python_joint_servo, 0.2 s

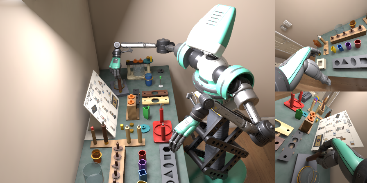R joints 23 80 -6 65 113 -86 -78, 430 -575 162, 0 -1 -100, 59 81 -1, 18, tips 16 31 124, 24 64 126, 6 63 126, -10 41 61, -21 40 55. L joints 36 68 4 117 68 -94 24, 471 371 309, 0 0 -100, -100 0 0, 96, tips 15 12 123, 21 -106 124, 4 -106 125, -12 -107 122, -28 -104 102. Torso joints 230. Base. Camera 991 1209 1226, -31 -78 -54, -91 41 -8
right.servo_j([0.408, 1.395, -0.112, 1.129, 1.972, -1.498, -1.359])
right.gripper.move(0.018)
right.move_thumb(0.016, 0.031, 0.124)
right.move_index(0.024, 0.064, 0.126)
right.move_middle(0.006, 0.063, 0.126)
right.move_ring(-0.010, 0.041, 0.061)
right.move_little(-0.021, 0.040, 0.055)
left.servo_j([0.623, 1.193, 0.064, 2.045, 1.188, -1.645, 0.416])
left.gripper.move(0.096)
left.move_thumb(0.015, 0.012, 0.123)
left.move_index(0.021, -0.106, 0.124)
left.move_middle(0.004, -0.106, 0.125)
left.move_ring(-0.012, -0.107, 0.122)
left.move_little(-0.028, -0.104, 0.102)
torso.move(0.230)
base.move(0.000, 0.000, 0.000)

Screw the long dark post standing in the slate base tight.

right.servo_j([0.440, 1.380, -0.125, 1.117, 1.957, -1.525, -1.379])
right.gripper.move(0.003)
right.move_thumb(0.016, 0.043, 0.120)
right.move_index(0.022, 0.056, 0.123)
right.move_middle(0.006, 0.056, 0.122)
right.move_ring(-0.010, 0.041, 0.059)
right.move_little(-0.021, 0.040, 0.054)
left.servo_j([0.620, 1.193, 0.068, 2.047, 1.189, -1.646, 0.416])
